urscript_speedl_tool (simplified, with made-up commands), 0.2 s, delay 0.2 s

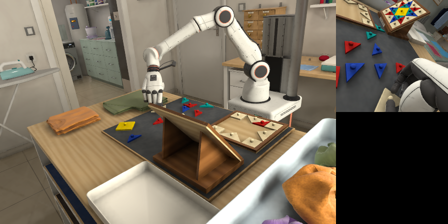R -89 486 1168, 0 100 0, -4 0 -100, 6, tips 25 47 154, 25 87 157, 9 62 105, -14 57 94, -31 55 85. Base. Camera 510, -4 40 92, 99 10 0

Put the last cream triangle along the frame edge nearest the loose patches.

speedl(in_tool([0.000, -0.002, 0.003, 0.00, 0.00, 0.00]), a=5)
rq_move(247)
set_thumb([0.001, -0.017, -0.001])
set_index([0.000, -0.014, 0.000])
set_middle([0.000, 0.000, 0.000])
set_ring([0.000, 0.000, 0.000])
set_little([0.000, 0.000, 0.000])
set_base([0.000, 0.000, 0.00])
